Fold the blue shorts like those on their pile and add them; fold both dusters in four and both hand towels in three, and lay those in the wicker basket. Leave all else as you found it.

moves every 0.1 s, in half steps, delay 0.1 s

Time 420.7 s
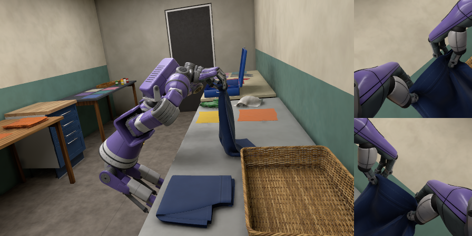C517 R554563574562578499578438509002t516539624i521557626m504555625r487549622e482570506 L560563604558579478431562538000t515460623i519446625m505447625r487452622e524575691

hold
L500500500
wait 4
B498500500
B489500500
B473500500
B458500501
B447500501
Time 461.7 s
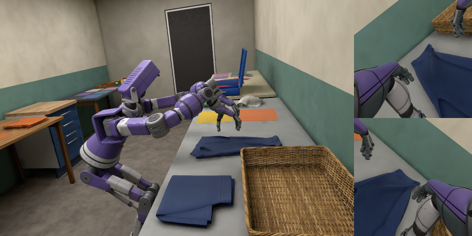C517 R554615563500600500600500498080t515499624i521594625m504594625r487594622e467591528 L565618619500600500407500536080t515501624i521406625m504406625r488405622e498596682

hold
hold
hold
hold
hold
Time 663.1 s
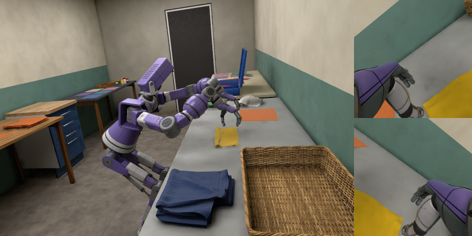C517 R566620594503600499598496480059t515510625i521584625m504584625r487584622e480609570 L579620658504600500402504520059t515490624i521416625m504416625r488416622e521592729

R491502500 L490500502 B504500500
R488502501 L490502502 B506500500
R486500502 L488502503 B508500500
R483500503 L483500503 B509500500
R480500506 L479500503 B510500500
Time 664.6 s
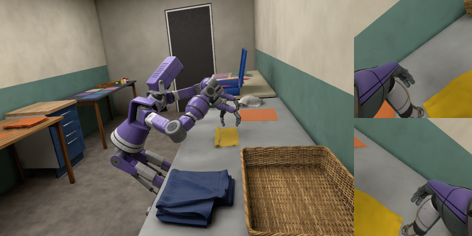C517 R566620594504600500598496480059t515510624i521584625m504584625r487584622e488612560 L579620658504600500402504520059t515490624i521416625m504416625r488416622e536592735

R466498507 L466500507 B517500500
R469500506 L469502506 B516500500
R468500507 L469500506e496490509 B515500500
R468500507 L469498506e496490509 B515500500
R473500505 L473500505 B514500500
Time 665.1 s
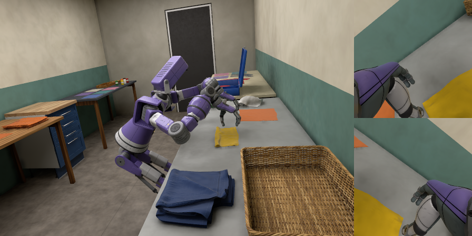C517 R565620594504600500598496480059t515510624i521584625m504584625r487584622e492612555 L578621658504600500402504520059t515490624i521416625m504416625r488416622e543592737

R476500504 L475502506 B513500500
R476500504 L476500504 B512501500
R479500503 L479500503 B511501500
R483500503 L483500503 B509500500
R486500502 L485500504 B507500500
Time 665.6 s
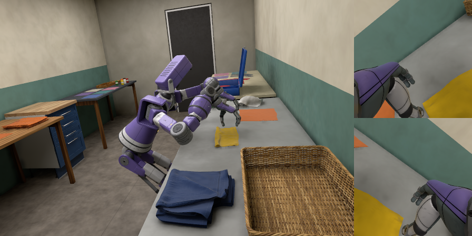C517 R565620595504600500598496480059t515510624i521584625m504584625r487584622e495612552 L578621658504600500402504520059t515490624i521416625m504416625r488416622e549592737

R488500501 L488498503 B505500500
R492498503 L492498503 B504500500
R495500502 L496500500
hold
hold
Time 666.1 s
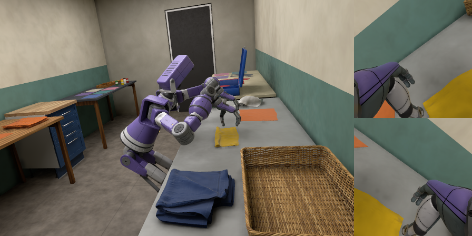C517 R565620595503600500598497480059t515510624i521584625m504584625r487584622e497612550 L578621658504600500402504520059t515490624i521416625m504416625r488416622e552592737

hold
hold
R497500503500502500500 L501500498500502500500
R491500505500504500500 L502500496500506500500
R484500510500508500500e499490497 L506500492500512500500
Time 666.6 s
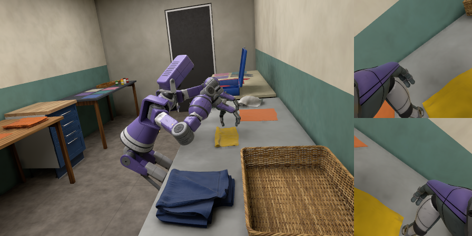C517 R564620595503600500598497479059t515510624i521584625m504584625r487584622e497612550 L578621658504600500402504521059t515490624i521416625m504416625r488416622e552592737

R480500515500512500500e498480495 L509500489499518502500
R470500522502516501500e500474496 L509500484499524502500
R466502526502520501500e503472497 L510502483499528502500
R463502527503522499500e506472501 L510504478499530502500
R466502526503524499500e510470502 L510504478499530502500
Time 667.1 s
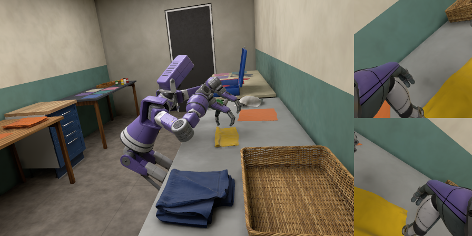C517 R558621600504600500594497466059t515510624i521584625m504584625r487584622e497607550 L580621654502600499408503540059t515490624i521416625m504416625r488416622e552593738

R466502526502524501500e518472508 L508502477499532502500
R468504527502522501500e521472512 L509502480497532501500
R471504529502522501500e523468513 L507504481497532501500
R474504528502522501500e522456514 L505506480499532502500
R477504527502522501500e519446515 L503504479499532502500
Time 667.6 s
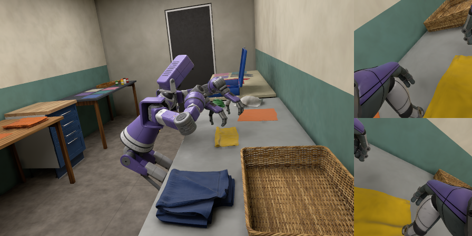C517 R549622607504600501585497447059t515510624i521584625m504584625r487584622e501599552 L583622649500600498424502565059t515490624i521416625m504416625r488416622e552595737

R478506525502522501500e517442516 L503506479499532502500
R483504523504522502500e516446518 L501504478499530502500
R485506524504522502500e520452523 L499506478498532504500
R490506522502522501500e522458528 L498506479498532504500
R494506522500522500500e523462526 L500508480499530502500
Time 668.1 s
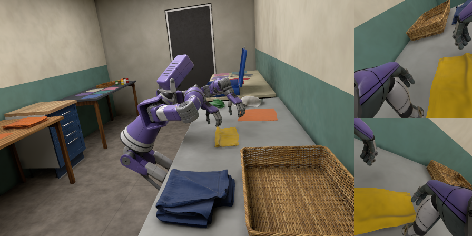C517 R544623614504600502571499429059t515510624i521584625m504584625r487584622e507584558 L583623642497600497448501586059t515490624i521416625m504416625r488416622e553598733

R499506522502522501500e523466531 L498510479499532502500
R502506521503522499500e522468530 L496506480497532501500
R503506521501522498500e524472533 L492506479497530501500
R503508521499522497500e526476534 L490508478499532502500
R505510522499522497500e525474538 L490512478499532502500
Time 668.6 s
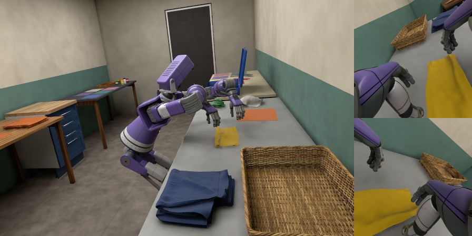C517 R544625619506600502556499417059t515510624i521584625m504584625r487584622e512577564 L581625637495600497472501596059t515490624i521416625m504416625r488416622e554601729

R507510523501522498500e522472539 L488510477499532502500
R506512525501522498500e521472540 L486512478498532504500
R507514523501522498500e518468543 L484512477498530504500
R506516520501522498500e515470544 L483518479499530502500
R506516520499522497500e516474542 L482520481499532502500
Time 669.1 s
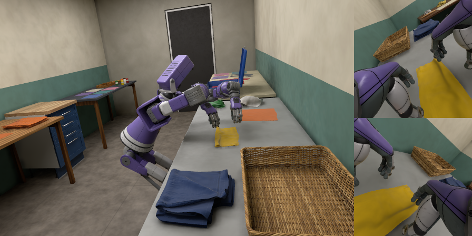C517 R546628624508600501538498408059t515510624i521584625m504584625r487584622e518570575 L578628631491600498500502600059t515490624i521416625m504416625r488416622e556603721

R505520518499522497500e517486539 L482520481499532502500
R506524516501522498500e515490533 L483522484499530502500
R508528512501520498500e513488534 L482528485499530502500
R508530510501518498500e514498531 L485532489499526502500
R508534506501516498500 L488536492500518500500
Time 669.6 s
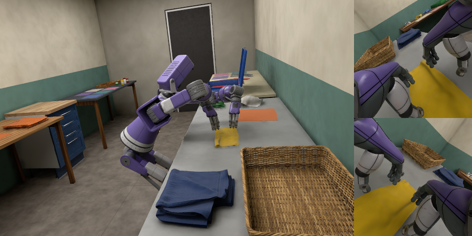C517 R547634628510599499519497402059t515510624i521584625m504584625r487584622e522565585 L573634627489599500528503596059t515490624i521416625m504416625r488416622e556607713

R507536503500512500500 L492536494500512500500
R506530501500508500500 L495530498500508500500
R504520500 L496520498
R502508501
L498502499
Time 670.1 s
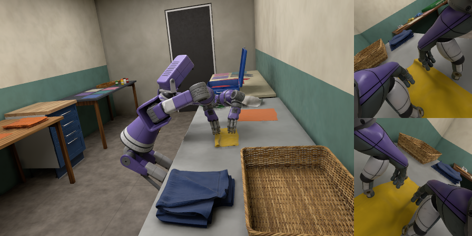C517 R549642629510599498511497401059t515510625i521584625m504584625r487584622e525569588 L572642626489599501536503593059t515490624i521416625m504416625r488416622e555611710

R500500500
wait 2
R500504500 L500502500
R503506499500502500500 L502506501
R504512500 L502512501
R507516499499502497500 L502516501501502503500
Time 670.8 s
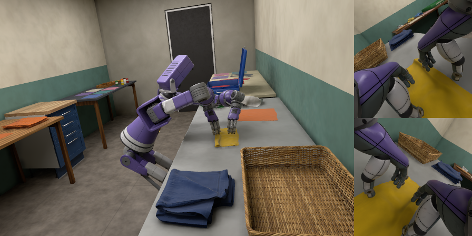C517 R549642629510599498511497401059t515510624i521584625m504584625r487584622e526570589 L571642626490599501536503593059t515490624i521416625m504416625r488416622e555612710

R507518499 L502518501
R507518499501502498500 L503518499
R506514501501502498500 L503514499
R504508500 L500508500
hold
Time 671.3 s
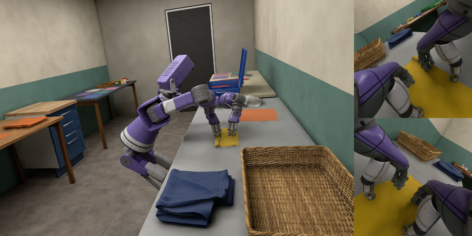C517 R551647629512599498509497400059t515510624i521584625m504584625r487584622e527572589 L572647626488599501537503593059t515490624i521416625m504416625r488416622e555614709

hold
hold
R500502500 L500502500
R500504500 L500506500
R500506500 L500508500
R501506498 L500508500
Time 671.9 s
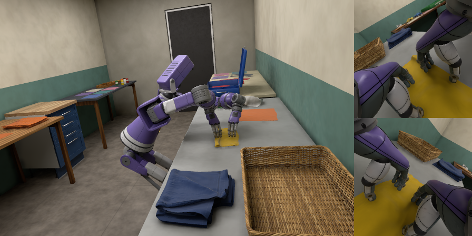C517 R551647629512599498509497400059t515510625i521584625m504584625r487584622e527573590 L572648626488599501537503593059t515490624i521416625m504416625r488416622e555615710

R501506498 L498506499
R500506500 L498506499
R502506501 L498508499
R502506501 L500508500
R500506500 L500508500
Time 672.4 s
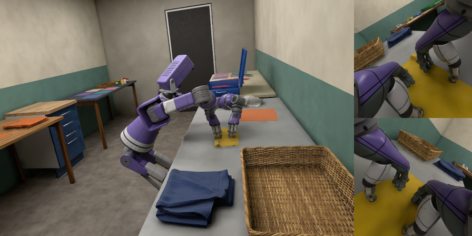C517 R552649629512599498509497400059t515510624i521584625m504584625r487584622e528574590 L572650626488599501537503593059t515490624i521416625m504416625r488416622e554616710

R500506500 L500510500
R502506501 Lt500501501
hold
hold
hold
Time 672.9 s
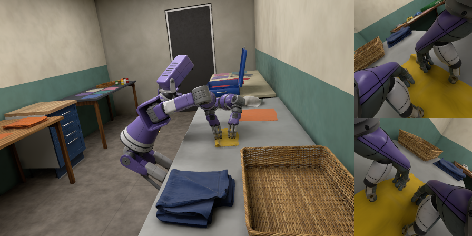C517 R552650629512599498509497400059t515510624i521584625m504584625r487584622e528574590 L572650626489599502537503593059t515490625i521416625m504416625r488416622e554616710

Rt500499500m501500500 L501508503t501501500
hold
hold
R500506500
Rm500501500
hold
Lt501502500
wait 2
Rt500498500m499501500
L500510500501500503500
R501506498500500500500 L500510500502500501500t502502500
R501506498502500501500 L500508500
Rt500501500i500499500r500497500 Lt501497500i500502500m500501500r500505500
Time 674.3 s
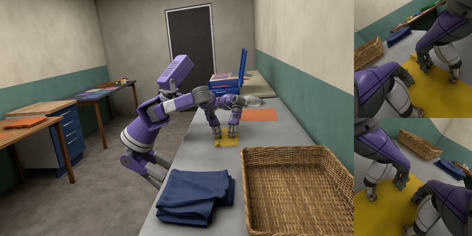C517 R552650629512599499509497400060t515509624i521584625m504585625r487584622e528574589 L572650626489599502537502593060t515491624i521416625m504416625r488416622e554616709

Rt500509500i500496500m500498501r500495500 L501508503t500490500i500506500m500502500r500506500
Rt501515499i499492499m500496500 Lt501483499i500509500m500504500
Rt501519498i499490499m500494500r500496500 L500508500502500501500t501482498i500509499m500505499r500503500
R502506501t501516497i500490499m500493499r500496500 Lt501484498i500508499m500507500r500504500
Rt500508499m500493500r500494500 L500508500t500493499m500507500r500507500
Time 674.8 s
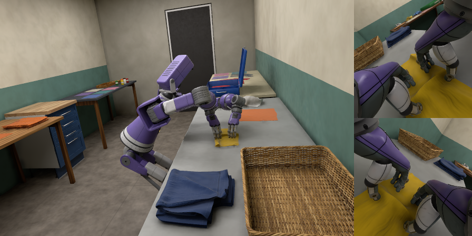C517 R552650629512599499509498400042t516521624i521576625m504582624r487579622e528575589 L572650626489599503537502593041t516478624i521425625m504419624r488421622e554615709

Rt500502500m500494500r500493500 L501508503t499499500r500507500
Rt500498501r500494500 Lt499503501m500504501r500506500
R500506500t500497501i500500501m500497501r500495500 L501508503t499504501i500500501r500504500
Rt499496501 Lt500504501r500503500
Rt499496501r500497500 L501510503m500502501r500503500
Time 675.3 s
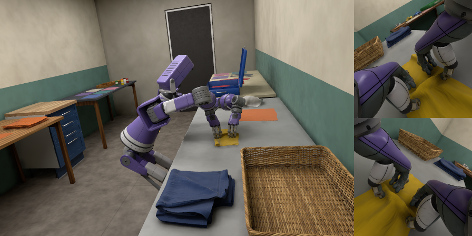C517 R552650628512599499509497400029t516528623i521570624m504575624r487570622e528575589 L571650626489599502537502593030t516472623i521429625m504427624r488430622e554616709

Rm500498501 Lt500503501
Rt500497501i500501500 Lt500503501r500501500
Rt500495501i500502500m500500501r500503500 Lt500505501i500499500m500499501r500497500
Rt500494501i500503500r500506500 Lt500506501i500497500m500498501r500493500
Rt499494501i500503500m500501501r500507500 L503510503t500507501r500493500
Rt499493501 Lt499507501m500498501
Lt499507501m500498501
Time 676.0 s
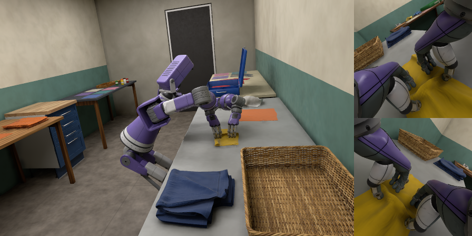C517 R552650628512599499509498400034t516524624i521573625m504574625r487573622e528575589 L571650626489599502537502593034t516476624i521427625m504427625r488427622e554616709

Rt499500500i500499500r500496500 Lt500499500i500501500m500499500r500505500
R501506503t500506499i500497499m500499500r500494500 Lt500494499i500504500m500501500r500506500
Rt500511498i500494499m500498500 L502508501t500489498i500506499m500502500
R500506500t501512498i500494499m500497500 L502508501t500489498m500503500
Rt501512497i500493499m500496499 Lt501487497i500506498m500505499r500502500
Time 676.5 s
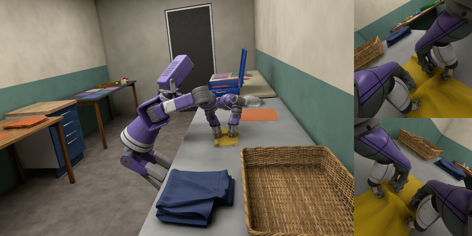C517 R552650629512599499509498400028t515529623i521570624m504573624r487569622e528575589 L571650626489599503537502593027t515471623i521431625m504427625r488431622e554616709

R500506500t501510497i500494499m500495499r500498500 L501508503t501490498i500506499m500505500
Rt500508498i500495499m500495500r500497500 L501508503t501492498i500506499m500505500r500502500
L501508503t500495499m500504500r500503500
Rt500504500i500497500m499496501r500497500 Lt500496499i500503500m500504500r500503500
R501506503t500502500 L502510501t500499500r500503500
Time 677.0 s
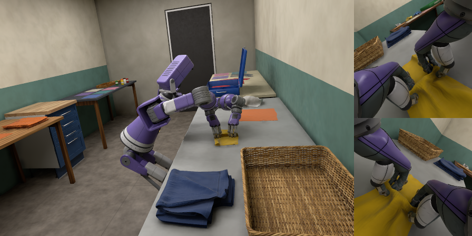C517 R552650628512599499509497400009t516541620i521562623m505568624r487566622e528575589 L571650626489599502537502593009t517460621i521438623m505433624r488435622e554616709

Rt500503500i500497500m500496500r500497500 Lt500497499i500503500m500504500
R500508500t500504499i500496499m500495500r500497500 Lt500496499i500504499m500504500r500502500
Lt500495499r500502500
R499506502t500505499i499496499m500496500r500498500 Li500503499m499503500
R499506502m500496500 Lt500495499i500504499m499503500r500502500
Rr500499500 Lm500504500
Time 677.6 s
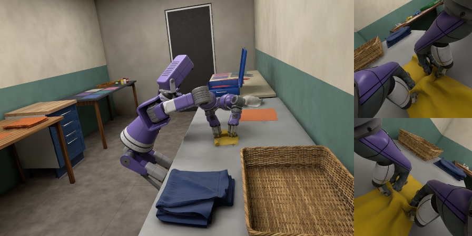C517 R552650629512599499509497400004t517543621i521560623m504565624r487562621e528575589 L571650626489599502538502593005t517458621i521440624m504436624r488438621e554616709

Rt500505498i500495499m500496499r500498500
Rm500496499 Lt500494498i499505499r500501500
Ri500495499 Lm500503500r500501500
Rt500505498
R499508502 Lm499504500r500501500
Rm500497500r500499500 Li500506498
Lt500493498r500501500
R499506502 L505510504
Ri500495498 Lr500501500
Rt500506498
Rm500496499 Li500506498
Ri500495499 Lm500504499
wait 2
R500502500 L504504502
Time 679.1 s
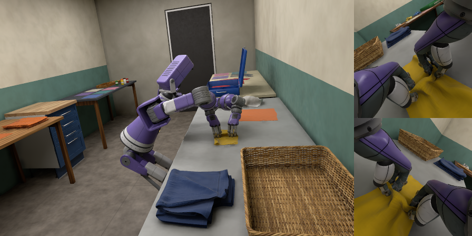C517 R552650629512599499509498400002t517544621i521559624m505562624r487559621e528575589 L571650626489599502538502593003t516457621i521440624m504439624r488442621e554616709

R500496500i499494498r500499500 L504498502
R500484500 L504486502500498500500r500501500
R497470501t500507498 L502470501t501493497i499507498
R497456501i500494498 L500456500
R498448499 L500446500499500502500t501492497
